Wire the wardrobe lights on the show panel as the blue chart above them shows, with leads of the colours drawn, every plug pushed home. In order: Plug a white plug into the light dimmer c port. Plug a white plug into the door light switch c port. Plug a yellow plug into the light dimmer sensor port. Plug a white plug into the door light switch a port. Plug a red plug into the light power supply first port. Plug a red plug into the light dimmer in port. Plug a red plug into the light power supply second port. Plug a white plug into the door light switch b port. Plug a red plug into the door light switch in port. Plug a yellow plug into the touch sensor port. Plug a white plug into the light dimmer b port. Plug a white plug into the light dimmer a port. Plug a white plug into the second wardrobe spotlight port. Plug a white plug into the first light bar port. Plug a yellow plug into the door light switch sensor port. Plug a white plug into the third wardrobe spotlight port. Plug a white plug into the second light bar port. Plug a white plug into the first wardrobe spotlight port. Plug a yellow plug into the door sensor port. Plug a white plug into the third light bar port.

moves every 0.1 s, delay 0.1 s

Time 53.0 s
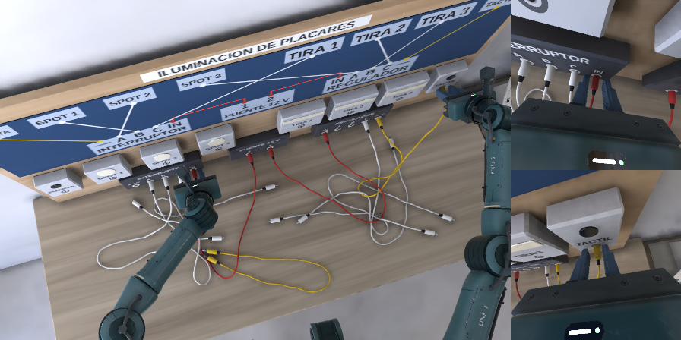C574 R626778382479573566595500530024e625742272 L462805333482573565596500527024e437742235

R502497496501501500500
R503493491501502500500 L500498498
R507489482500504500500 L501497497
R508485475500506500520 L501496496
R509488471500508500500 L501495495
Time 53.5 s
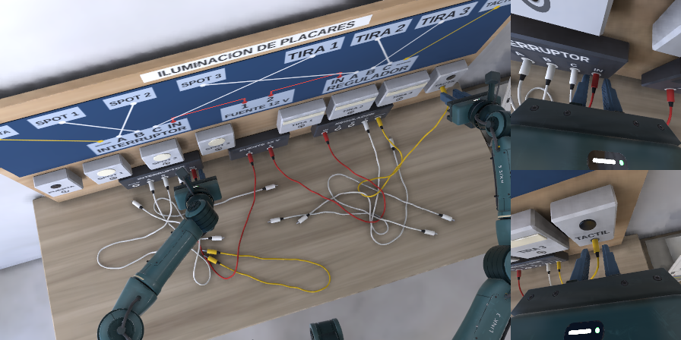C574 R629774375483572567597500525026e639741263 L462805332482573565596500527024e436741234

R507494470500511500500 L502493494
R505502470500515500500 L502492493
R503508470500518500500 L502491491
R503512471500519501500 L503490490
R503513471500520501500 L503490490
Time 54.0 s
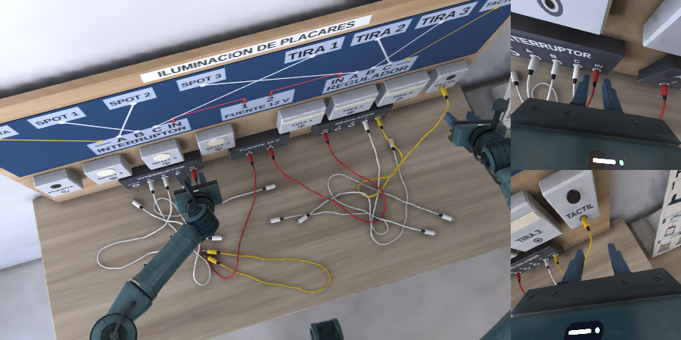C574 R631775359501571570600500498044e653740249 L463800327482573565596500527024e433738232

R503513471499520501500 L504489489
R503513471499520500500 L503489488500500500520
R503513471500520500500 L504488487
R503514471500520500500 L504488487501500501500
R503514471500521500500 L504487486
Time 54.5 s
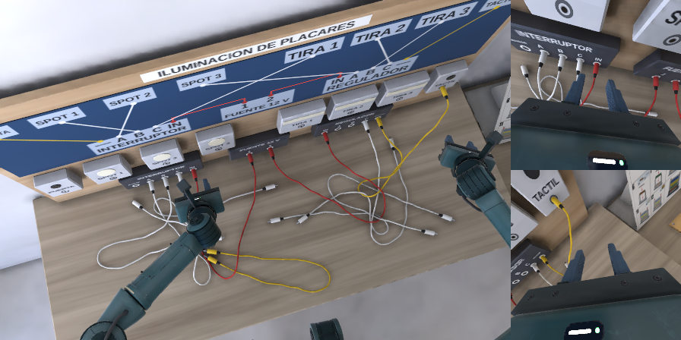C574 R633782344526571565593500463044e657742243 L465794321481573566596500527044e430734228

R503513471500521500500 L504487485
R502513471500520500500 L504487485
R502513470500519501500 L505487484500500500500
R503514470500520500500 L505486483e495488492
R503513470500520500500e497499504 L505486483501500500500e498490495
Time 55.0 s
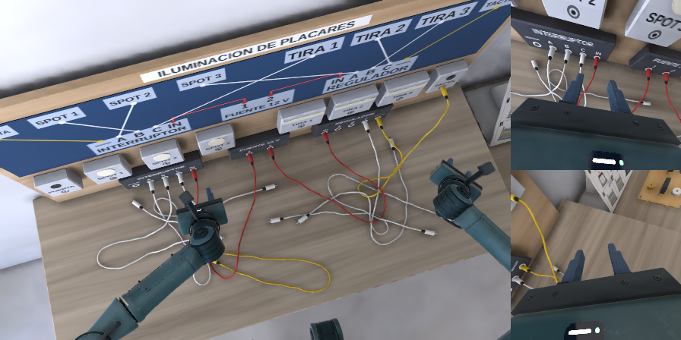C574 R634789328547571552574501433044e657743243 L467787313481572567596500527044e426730224

R502513470499520500500 L505487483e495491492
R502513470499520500500 L505487484
R502514470500520500500 L505487484
R503514471500520500500 L505488485501500500500
R502514471500520500500 L503489487
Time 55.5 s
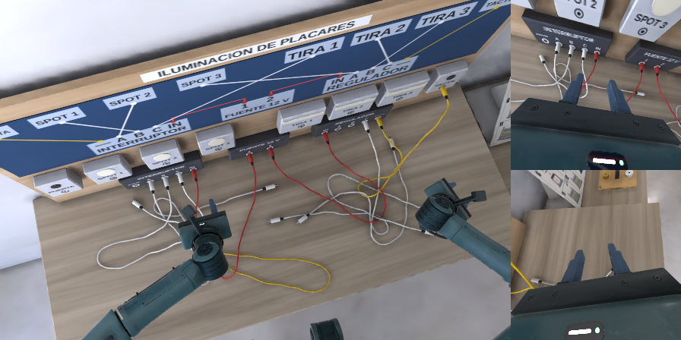C574 R635795312563571532545501411044e656744245 L470780304481571568596500527044e424726220

R501515473499519500500 L503490489
R501519479499517500500 L503492491
R501522485500515500500 L502494493500499500500
R501520492500511500500 L502496495
R500515497500506500500 L501498497
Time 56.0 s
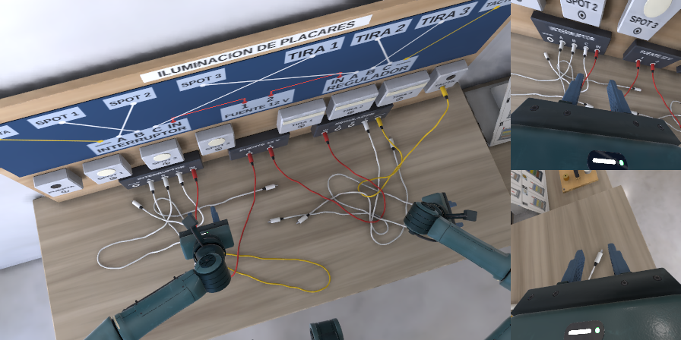C574 R636805303569571513518500402044e654747248 L471776300481571568596500528044e423724218

R500508500
hold
L500500500
R500500500
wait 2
R500504502499500500489
R501509503
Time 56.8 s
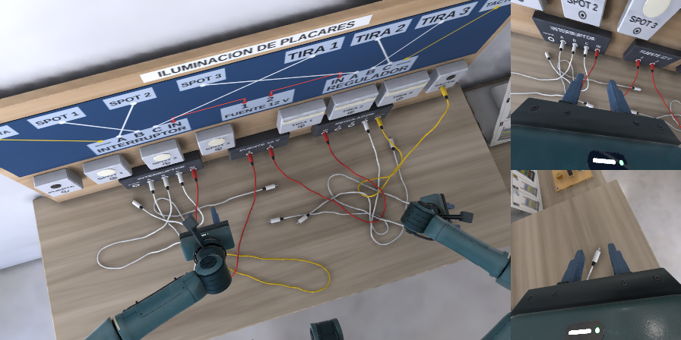C574 R636807302570571512517500401042e653748249 L471776299481571568596500528044e423724218

R501515505
R502519505
R501519505e494501507
R500517503e495503505
R500511502e497503503
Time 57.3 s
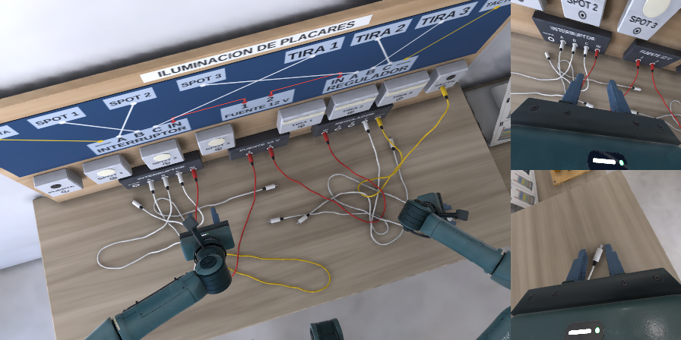C574 R637816305570571511517499401033e650750252 L471776299481571568596500528044e423724218

R500508500
hold
L500499500
R500500500500500500467
hold
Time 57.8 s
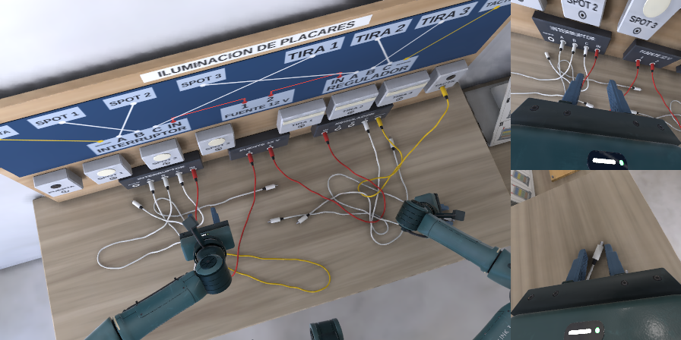C574 R637818305570571511517500401033e650750252 L471776299481571568596500528044e423724218

hold
hold
hold
hold
R500499500
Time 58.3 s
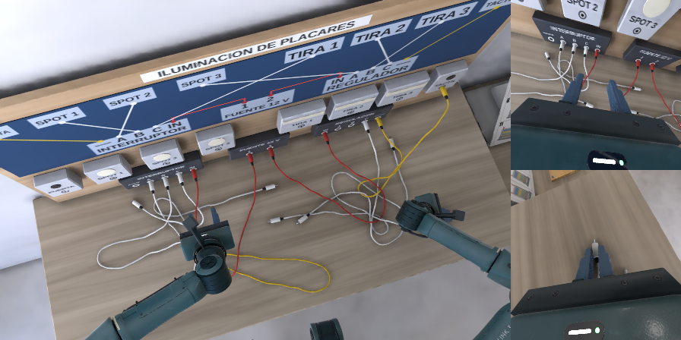C574 R637818305570571511517499401011e650750252 L471776299481571568596500528044e423724218

R500495500500499500500
R500489500500496500500
R497482502500492500500
R493478505500489500500
R486478511500486500500
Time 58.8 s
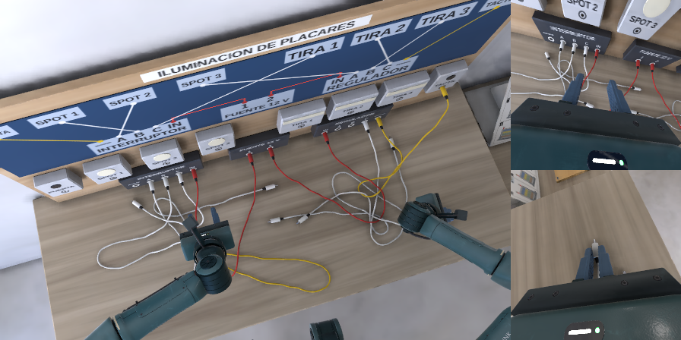C574 R636813306568571517524500403011e652748250 L471776299481571568596500528044e423724218

R479481516500483499500
R474485520500481499500
R472487521500481500500
R471487522500480500500
R470487522501480500500
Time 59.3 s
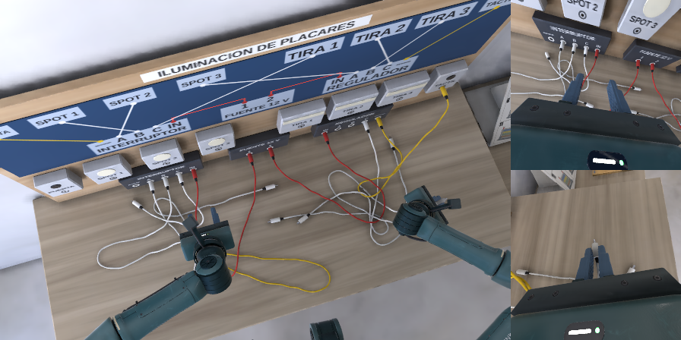C574 R624804315560571537553499415011e650747253 L471776299481571568596500528044e423724218

R470487521501480500500
R471486521500480500500e495493506
R471486522500480501500e495491506
R471487522500480501500
R471488521500481500500
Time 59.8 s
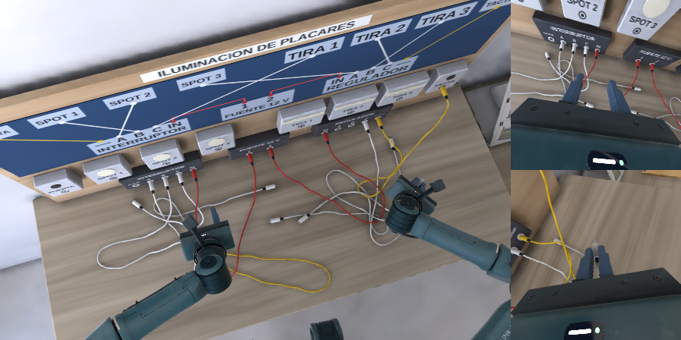C574 R608797326542571556580500440011e647744256 L471776299481571568596500528044e423724218

R471487520500481500500
R470486521500480500500
R470487521500480500500
R469487521500480500500
R470487520500480500500
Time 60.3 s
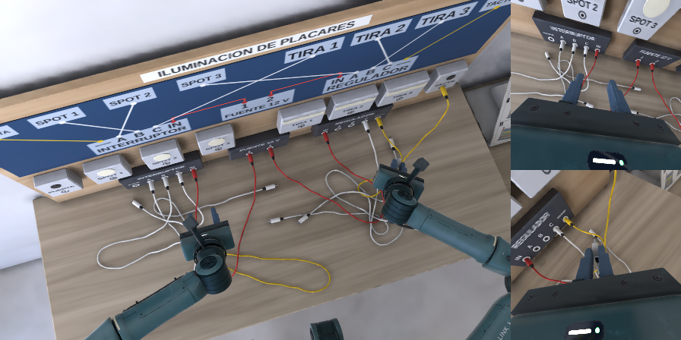C574 R593791337520571567596499472011e643742260 L471776299481571568596500528044e423724218

R471487520501480501500
R472489520501481501500
R475496520500482500500
R479507519500484500500e491500507
R486522519500486500500e491505507
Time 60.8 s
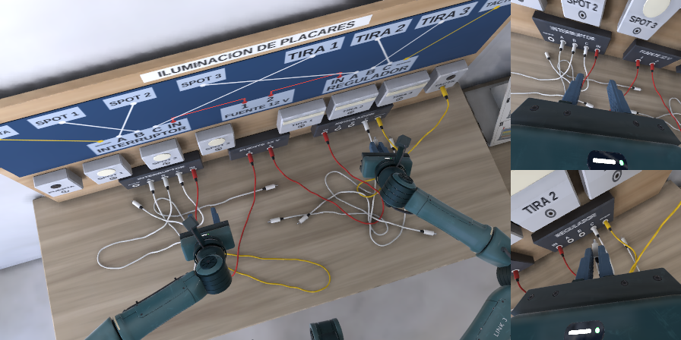C574 R579786348497571570600500505011e639741263 L471776299481571568596500528044e423724218

R491533518500488500500e492509506
R494538516500490500500
R495536515500492500500
R497529511500494500500
R498520507500496500500
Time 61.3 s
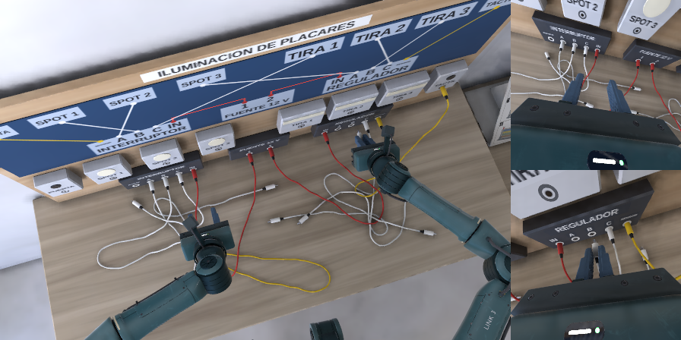C574 R574803357483571568597500524011e634747267 L471776299481571568596500528044e423724218

R499509503500498500500
R499503501
hold
hold
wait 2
R499500502499498500500
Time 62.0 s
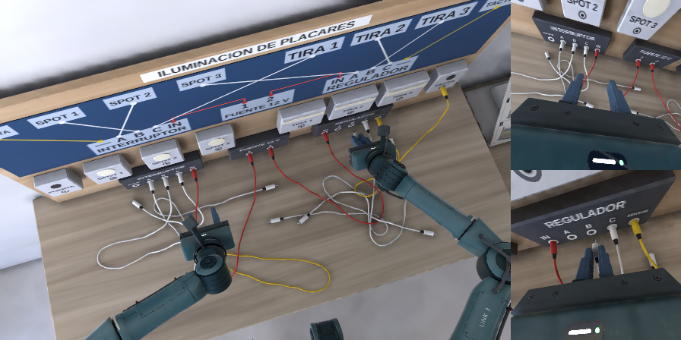C574 R574806358481571568596500527011e633748267 L471776299481571568596500528044e423724218

R498500504498496500500
R497499508498496500500
R496499510499497500500
R495499511
R496499511
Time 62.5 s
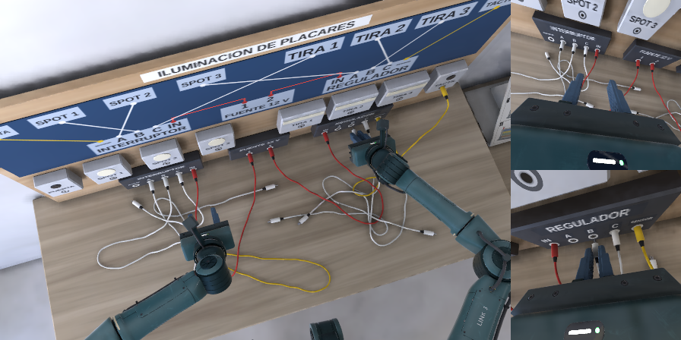C574 R572806361478573565595501532011e630748269 L471776299481571568596500528044e423724218

R496499511
R496499512
R497499509501500500500
R498499504
R499499501
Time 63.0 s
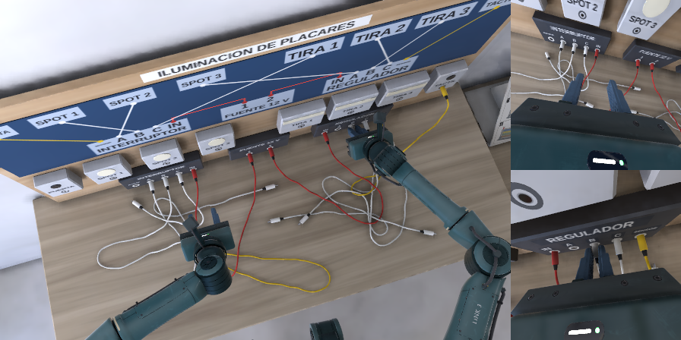C574 R572806364479574564595500532011e627748271 L471776299481571568596500528044e423724218

R500498499
hold
hold
hold
R499498499501500500514
